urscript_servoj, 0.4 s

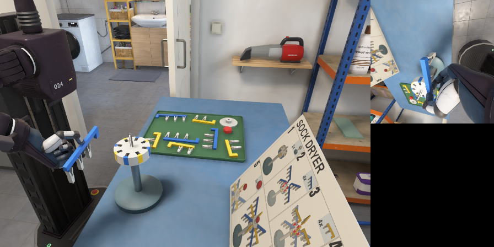R joints 99 88 -94 98 128 -62 131, 476 -328 240, 60 79 -7, -8 -3 -100, 4, tips 16 26 91, 16 46 92, 6 38 55, -8 36 48, -19 35 44. Torso joints 661. Base. Camera 827 -669 556, -28 81 -52, 95 33 -1
servoj([1.7363, 1.5413, -1.6356, 1.7118, 2.2349, -1.0869, 2.2805])
rq_move(244)
set_thumb([0.016, 0.026, 0.091])
set_index([0.016, 0.046, 0.092])
set_middle([0.006, 0.038, 0.055])
set_ring([-0.008, 0.036, 0.048])
set_little([-0.019, 0.035, 0.044])
set_torso([0.661])
set_base([0.000, 0.000, 0.0000])

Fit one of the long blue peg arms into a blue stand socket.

servoj([1.7027, 1.4069, -1.6539, 1.6477, 2.1237, -0.9396, 2.2829])
rq_move(255)
set_thumb([0.015, 0.029, 0.089])
set_index([0.016, 0.041, 0.089])
set_middle([0.006, 0.038, 0.054])
set_little([-0.018, 0.034, 0.044])
set_torso([0.663])
